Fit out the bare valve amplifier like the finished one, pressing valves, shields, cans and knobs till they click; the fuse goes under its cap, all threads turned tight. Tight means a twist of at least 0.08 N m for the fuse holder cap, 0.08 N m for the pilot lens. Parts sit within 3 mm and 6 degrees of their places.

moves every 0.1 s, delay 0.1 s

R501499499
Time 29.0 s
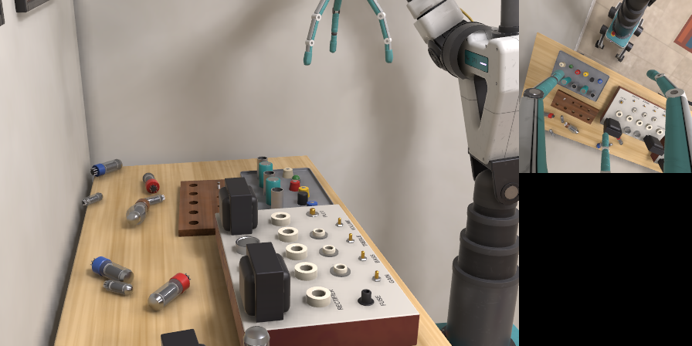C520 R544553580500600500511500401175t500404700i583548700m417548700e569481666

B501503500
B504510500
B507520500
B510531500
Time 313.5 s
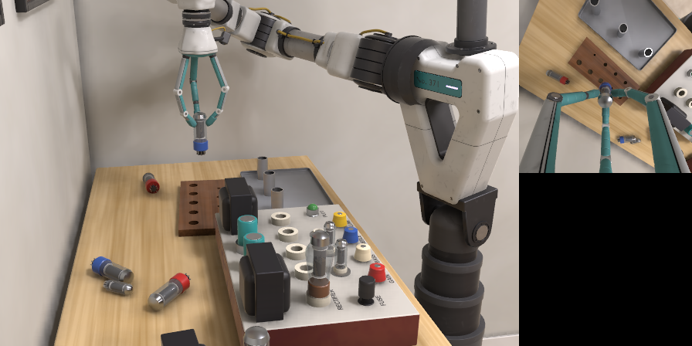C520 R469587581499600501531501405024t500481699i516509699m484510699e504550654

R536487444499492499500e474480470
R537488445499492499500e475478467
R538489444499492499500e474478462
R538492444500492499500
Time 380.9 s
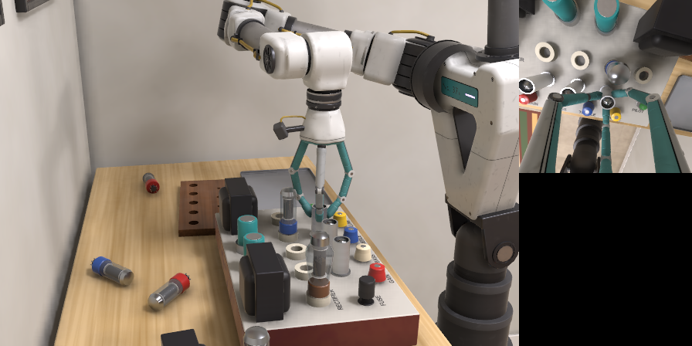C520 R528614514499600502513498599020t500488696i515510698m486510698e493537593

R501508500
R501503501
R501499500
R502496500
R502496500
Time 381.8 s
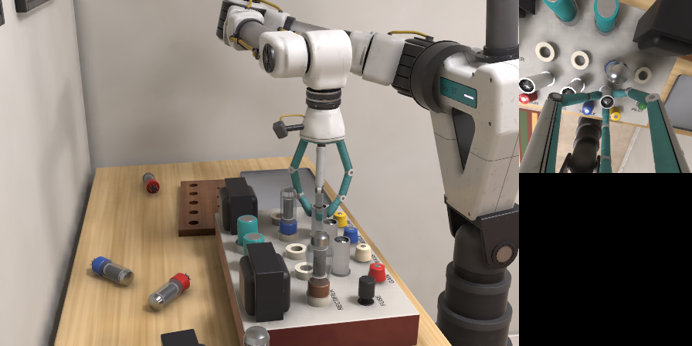C520 R528614514500600502512498599020t500487696i515510698m485509698e493537594

Rt500499500i501500500m499500500
Ri501500500m499501500
R501500499t500499499i501501499m499501499
Rt500499499i501501499m499501499
Rt500494500i504503500m495503500
Rt500489502i506503501m493504501
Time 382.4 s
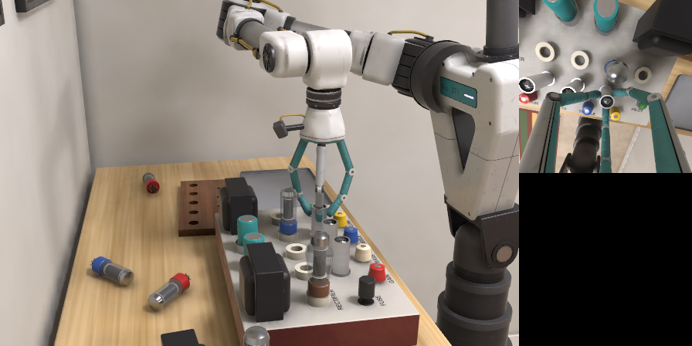C520 R528614515500600502512498599026t500483696i518511698m483511698e493537594

hold
Rt500494502m496501501
hold
Ri501501500
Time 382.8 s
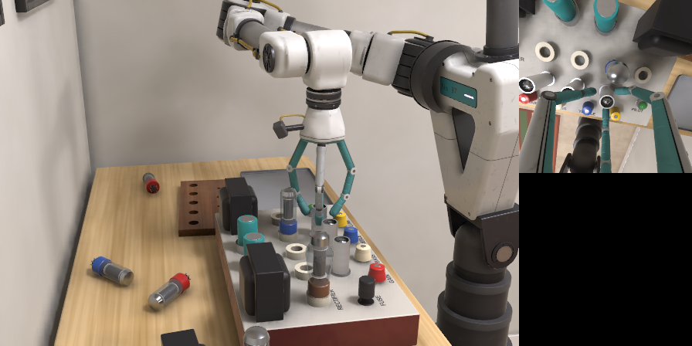C520 R528614515500600502512498599043t500472699i524514699m476514699e493537594

R501496499t500501500i498499500m503499500
R501491499t500506499i492495498m509495498
R501481499t500501500i498499500m503499500e504489506
R501470499500501500500i502501501m497501501e506484508
R493459495500502500500t500497501m495503501e507480507
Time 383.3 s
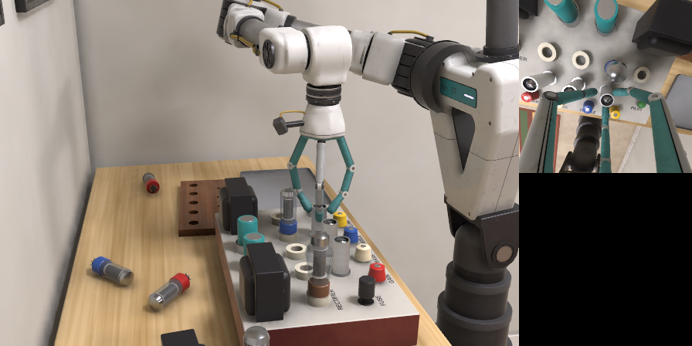C520 R528611514500600502512498599033t500475699i519511698m481511698e493535594

R479451488500505500500
R461455480500507500500
R446470473500508500500
R436487468500508500500
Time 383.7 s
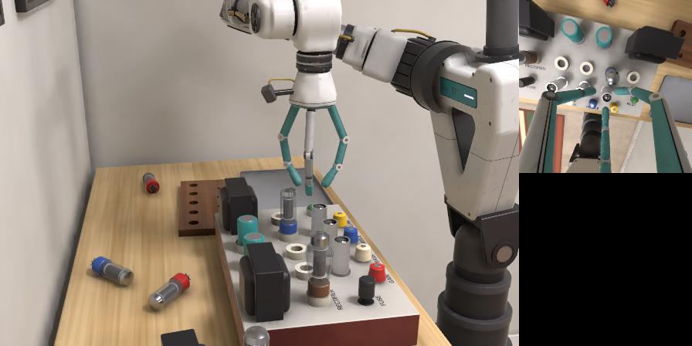C520 R522596511500600502517498598042t500472699i523513700m476514700e495528594

R432501466500509501500e493506481
R432511466499509501500e492510478
R433518467499509501500e492512475
R434523467499508501500
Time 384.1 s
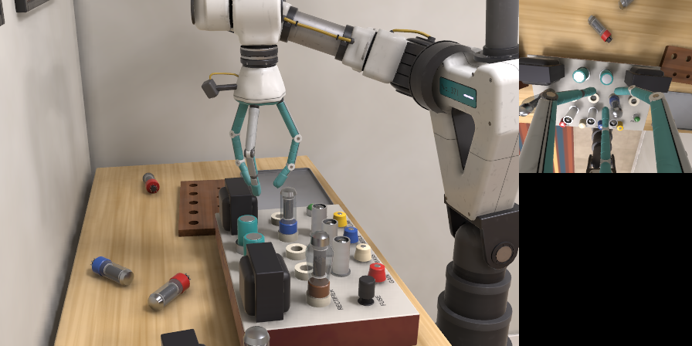C520 R499594500501600502527498596042t500472700i523513700m476514700e493529587

R435527467499508502500
R438532468499509502500
R440538470499509502500
R444543472499509502500
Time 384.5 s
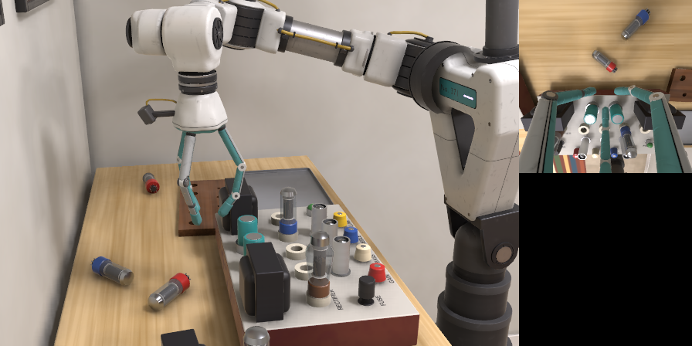C520 R475603489501600501537499593042t500472700i523514700m476514700e490535575

R451549475499508502500
R463547481499507502500
R478539488500505501500
R489526494500503501500
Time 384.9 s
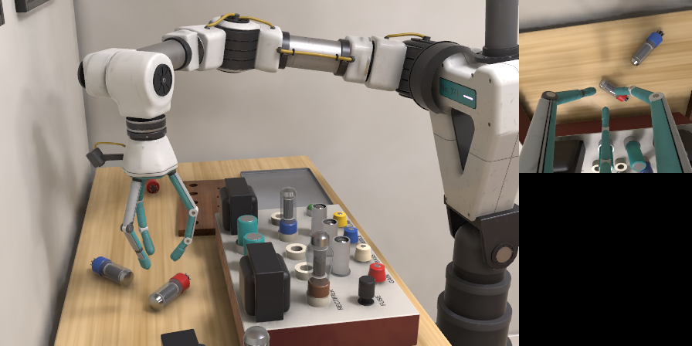C520 R457619480501600500546499589042t500472700i523513700m476514700e489545563

hold
R500504499
hold
hold
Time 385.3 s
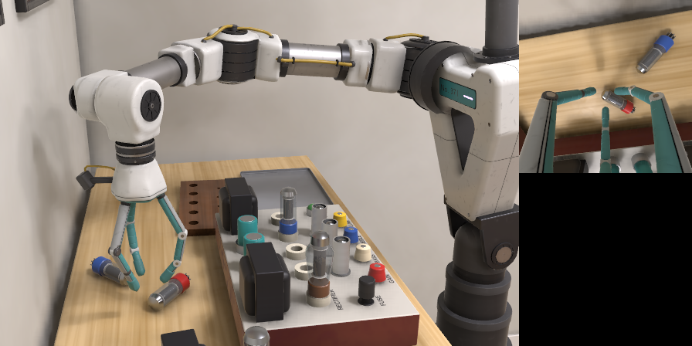C520 R454626479500600500549499587042t500472700i523514700m476514700e488548561

hold
R505502498
R508505496
R509513495500501501500
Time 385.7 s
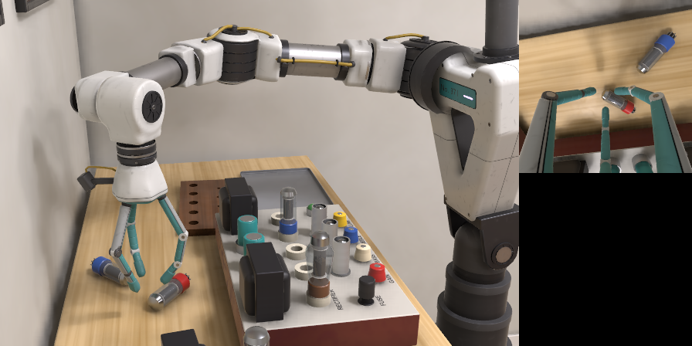C520 R455627479500600500549500587042t500472700i523514700m476514700e488549561

R508518496
R505521498
R503519499
R502515499
